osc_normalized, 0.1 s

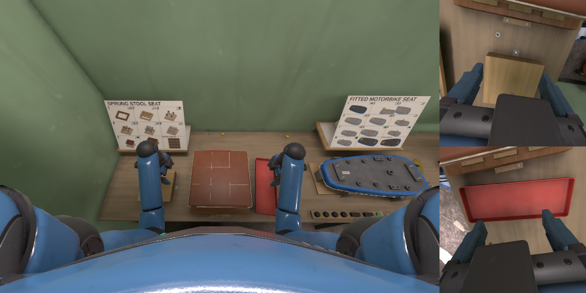R 408 -260 190, 0 11 -99, 100 -1 0, 94. L 415 254 192, 0 -10 -99, -100 1 0, 94. Base. Head 0 58. Camera 99 0 946, 53 0 -85, 0 -100 0

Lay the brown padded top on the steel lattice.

done
